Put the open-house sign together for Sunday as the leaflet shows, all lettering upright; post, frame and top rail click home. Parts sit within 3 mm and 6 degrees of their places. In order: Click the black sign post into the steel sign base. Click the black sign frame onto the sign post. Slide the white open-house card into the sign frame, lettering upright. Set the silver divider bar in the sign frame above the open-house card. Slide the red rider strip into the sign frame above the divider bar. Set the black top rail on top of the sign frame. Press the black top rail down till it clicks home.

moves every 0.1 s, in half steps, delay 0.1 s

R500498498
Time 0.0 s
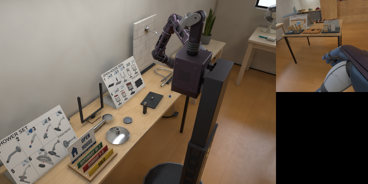C535 R575707635547567557577499437080t513490603i518589604m503590605r489590602l476588586e562620624

R503498496500502500500
R507498495500506502500
R517496492499514504500e518492502
R528494488497526508500e530488504
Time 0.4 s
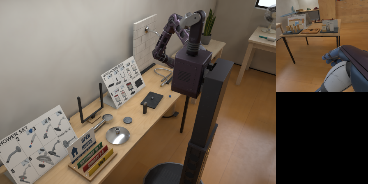C535 R578707634550569552572500431080t513490603i518589604m503590605r489590602l476588586e564619624

R537494483496536512500e544482506
R541498477496546516500e554482505
R541500469495556520500e566482505
R536504460493564525500e578484503
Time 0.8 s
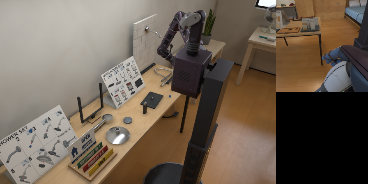C535 R586707629556576533547504412080t513490603i518589604m503590605r489590602l476588586e575615625

R526510455492570529500e587490502
R514516454491578533500e595498499
R498522453491584537500e600508495
R480528457490588541500e602522494
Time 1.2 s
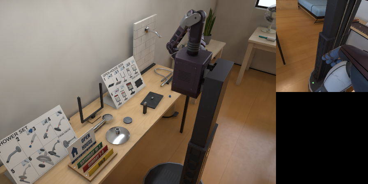C535 R589711619543590497489502401080t513490603i518589604m503590605r489590602l476588586e596614625

R462530465488590541500e600534491
R449534475487594539500
R439538486483594534500
R432542495482592530500e572576490
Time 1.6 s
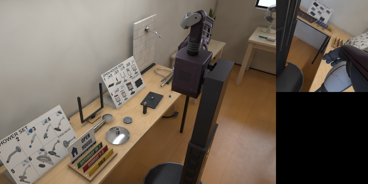C535 R577718612504595470430481432080t513490603i518589604m503590605r490590602l476588586e615624623

R425546500478588525500e560586490
R425552502473582519500e537592495
R425558500468574510500e516590500
R426564494467566502500
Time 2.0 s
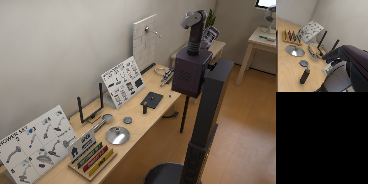C535 R560730612469586460408463491080t513490603i518589604m503590605r490590602l476588586e624644622

R427566488467556493500
R430562482465544489500e469574508
R434556481467536487500e454560512
R434552483470530484500e445550515
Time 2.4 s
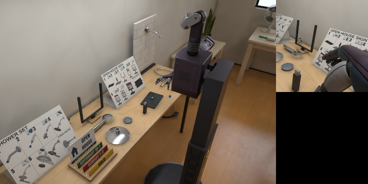C535 R545743609459577451409472532080t513490603i518589604m503590605r490590602l476588586e618660624

R443544486476524483500e448536513
R453534492482520485500e452524512
R458524498486516486500e452514512
R465518503490512486500e458506510
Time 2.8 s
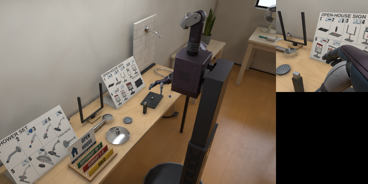C535 R534750607461574445413490548080t513490603i518589604m503590605r490590602l476588586e607666626

R471514506493510489500e462504509
R475512507495510491500e471502506
R481508507497508494500e473498506
R487504506497504494500e479496505
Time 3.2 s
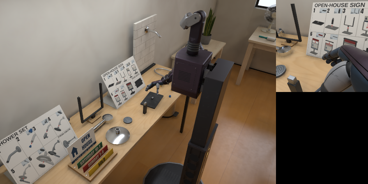C535 R528753609462574444416498554080t513490603i518589604m503590605r490590602l476588586e599666628

R491502505499502496500e488498502
R494500499500502498500e494498501
R498500498
hold
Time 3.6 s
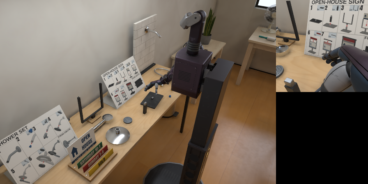C535 R527754609463574444417500555080t513490603i518589604m503590605r490590602l476588586e597666628

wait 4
R499498496
hold
hold
hold
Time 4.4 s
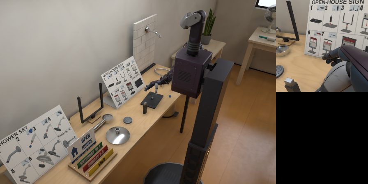C535 R527754609463574444417500555080t513490603i518589604m503590605r490590602l476588586e598666628

R494502487t500506502i500497501m500498500r500497500l500498501
R489506478t500521504i500489503m500494501r500494500l500496502
R487508476t500505501i500495501m500495500r500495500l500497502
R487508476t500502499i500497500m500496500r500495500
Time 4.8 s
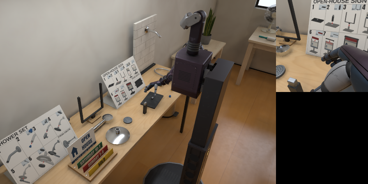C535 R526755606463574444417500555068t513502606i518581606m503585606r490585602l476585587e596668628

R487508476i500499499m500496499r500495500
R487506478t500500499i500497499m500496500r500495500l500497501
R487506478t500503500i500497500m500495500r500495500l500496502
R487508476t500505500i500496500m500495500r500495500l500492503
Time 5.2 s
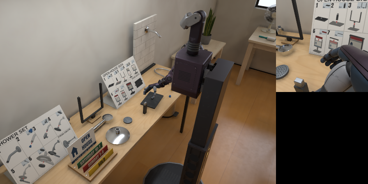C535 R523757601463574444417500555067t513500605i518579605m503580605r490579602l476582589e594670627

R487508476t500505500i500495500m500495500r500495500
R487508476t500504500m500495500r500495500l500492502
R487508476t500504500i500496500m500495500r500495500
R487508476t500504500i500495500m500495500r500495500l500494500
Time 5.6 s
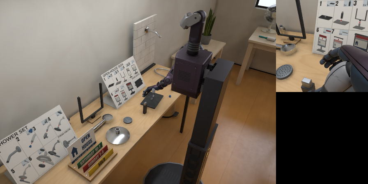C535 R520759596463574444417500555054t513506605i518573605m504573605r490572602l476572592e590673627

R489508476t500504500i500495500m500495500r500495500
R489508478t500504500i500495500m500495500r500495500l500496500
R490512483t500504500i500495500m500495500
R494516487t500504500m500496500
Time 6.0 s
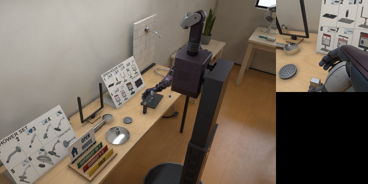C535 R518761592463574444417500555045t513510605i518567605m504568605r490567602l477568592e587676626

R495512491t500510499i500495499
Rt502526494i500487497m500493498
Rt500507500i500496500m500497500
Rt500492501i500504501m500501500
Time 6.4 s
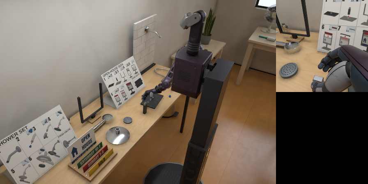C535 R517762592463574444417500555022t513526603i518559604m504562605r490566602l477567592e586677625

hold
hold
R508510497t500497500r500499500
R515524496t500501500i500499500r500498500l500498500
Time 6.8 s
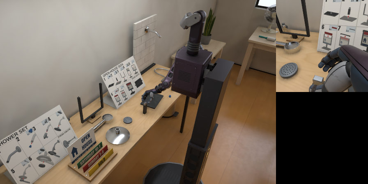C535 R518763592463574444417500555038t513514604i518565605m504565605r490566602l477567592e586678625

R511536495t500507499i500497500m500499500
R503544496t500502500i500498500m500498500r500498500l500498500
R498546498t500505500i500497500r500498500e478532483
R498546498t500499500i500499500m500498500r500498500l500498500e476530483
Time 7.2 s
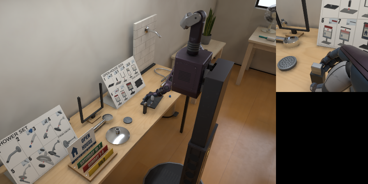C535 R519774591463574444417500555031t513519604i518562605m504563605r490563602l477565592e584684622

R500540498t500505500i500497500m500499500
R502532500t500498500i500501500m500499500
R500518500i500501500
Ri500501500
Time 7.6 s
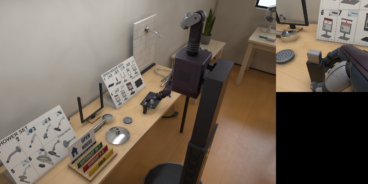C535 R519779591463574444417500555031t513518604i518562605m504562605r490562602l476564592e581689618

hold
Rt500504500i500495500m500496500r500495500l500495500
hold
Ri500495500m500496500r500495500l500495500
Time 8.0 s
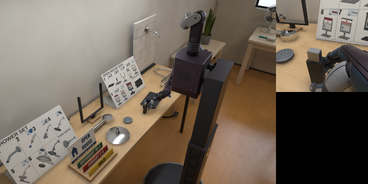C535 R519779591463574444417500555026t513520604i518558605m504559605r490559602l476560592e581689618

Rt500503500i500495500m500496500r500495500l500495500
Rt500503500i500495500m500496500r500495500l500495500
Rt500503500i500495500m500496500r500495500l501495500
Rt499504500i500495500m500496500r500495500l501494500
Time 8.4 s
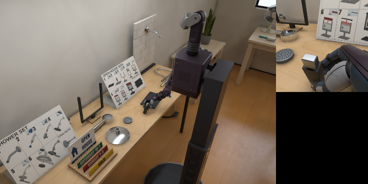C535 R519779591463574444417500555018t513523604i518553606m504555605r490553602l477554592e581689618

Rt499499500i500498500m500498500r500495500l500495500
Rt500507499i500497499m500499500l500498500
Rt502515496i500494498m500498499
Rt502520493i499491496m500497498
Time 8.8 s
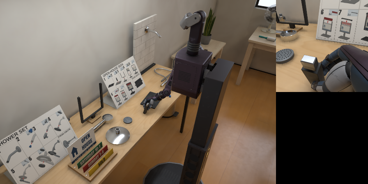C535 R519779591463574444417500555015t513525604i518552606m504554605r490548602l477550592e581689618

Rt502518494i499490496m500495498
Rt502517494i499487495m500492497r500498500l500498500
Rt501516495i500486496
hold
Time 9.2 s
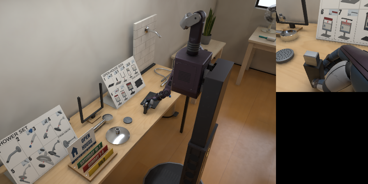C535 R519780591463574444417500555014t513526604i517552605m503554605r490547602l477549592e581689618

R500496498m500493498
R500482498
R502462500
R513446512500498500500
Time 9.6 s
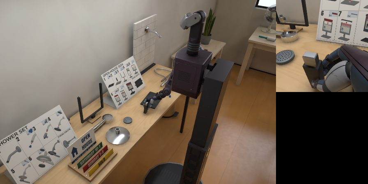C535 R520775591463574444417500556014t513525604i518552606m503553605r490546602l477548592e583686620

R527438526500494500500
R543438542500490502500
R555442552500488502500
R557450554500488500500
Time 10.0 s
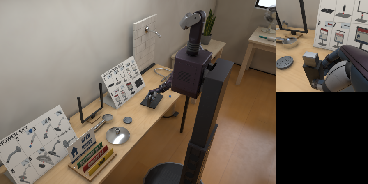C535 R529763600466574442414499550014t513525604i518552606m503553605r490546602l477548592e594674626

R552456549498488500500e545450510
R539468538498490500500e538466503
R525480524e526480500
R513488510500498500500
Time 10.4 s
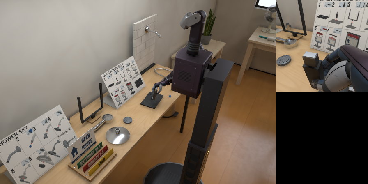C535 R538755610470574440410500545014t513525604i518552606m503553605r490546602l477548592e602665628

hold
hold
hold
hold
B501500500
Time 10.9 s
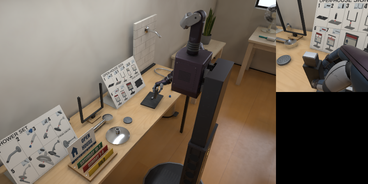C535 R538755610470574440410500544014t513525604i518552606m503553605r490546602l477548592e603665628

B510499496
B524497491
B537496486
B542496484
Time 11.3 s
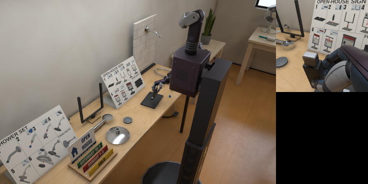C535 R534755616468574441412499547014t513525604i518552606m503553605r490546602l477548592e598665633

B538496486
B526497490
hold
hold
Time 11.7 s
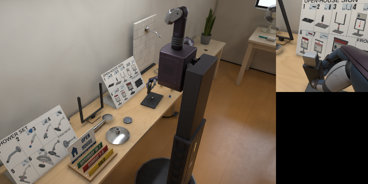C535 R526755626467574441413500549014t513525604i518552606m503553605r490546602l477548592e593665639

hold
hold
hold
hold
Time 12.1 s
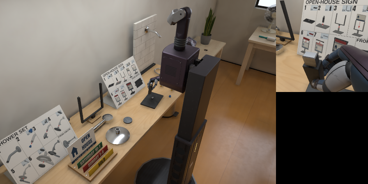C535 R527755625467574442413500549014t513525604i518552606m503553605r490546602l477548592e593665639

hold
hold
R509512507498498498500
R515528520495498493500
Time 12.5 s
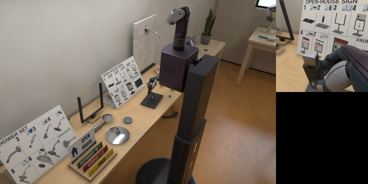C535 R529757626468574441413501548014t513525604i518552606m503553605r490546602l477548592e592665639

R522544531493496491500e474526498
R525552536491496491500e473536494
R523546527493496491500e479536491
R514532514497498494500e487528492
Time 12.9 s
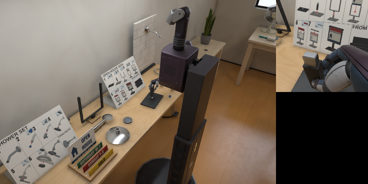C535 R533766632474572436412509546014t513525604i518552606m503553605r490546602l477548592e586672638

R507516505e495516495
hold
hold
hold
hold
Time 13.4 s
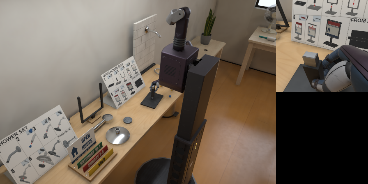C535 R534768633475572436412510546014t513525604i518552606m503553605r490546602l477548592e586674638

R498500500
R498504500
R498510500500498498500
R498510500
R498510500
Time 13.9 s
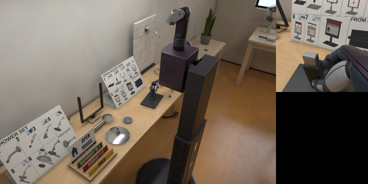C535 R534770634476573435411511545014t513525604i518552606m503553605r490546602l477548592e584676637

R498510498
R500510498
R500510498
R500510500
